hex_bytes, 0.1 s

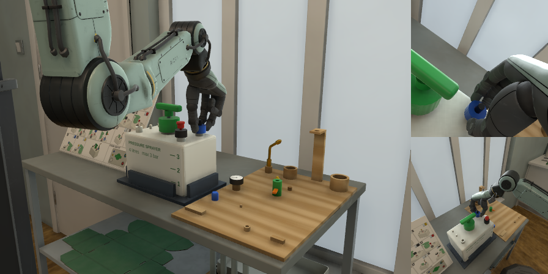R -17 204 947, -11 99 7, 53 0 85, 26, tips 19 34 148, 31 80 150, 8 79 150, -14 51 68. Base. Camera 385, 0 24 97, 100 1 0

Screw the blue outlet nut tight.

8067FF8007CD805973E75800800800800800800800800800800800800800800800
